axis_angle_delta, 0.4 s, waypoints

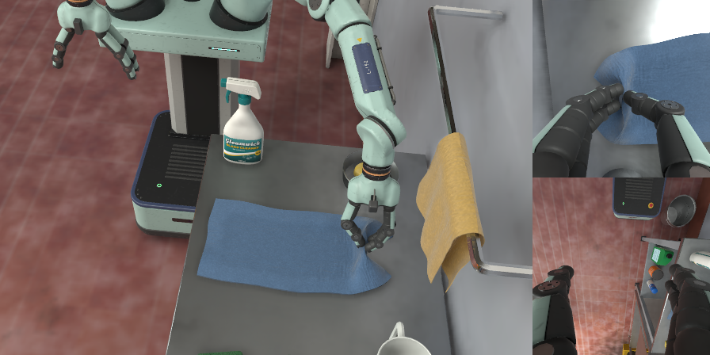R 520 -133 1148, 0 0 -100, 0 100 0, 152, tips 0 -92 177, 15 90 178, -15 90 178. L 810 550 950, 33 6 -94, -4 -100 -8, 1, tips 0 15 177, 15 -5 178, -15 -13 178. Camera 1562 323 2033, -64 -2 -77, -8 100 5

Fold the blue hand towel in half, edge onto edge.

right position: 0.0 0.0 0.0
left position: -0.1 -1.3 1.0; rotation: -0.06 1.00 -0.02 1.2; gripper: 0.0; thumb: 0.0 -1.2 -0.4; index: 0.0 0.8 -0.3; middle: 0.0 0.7 -0.2
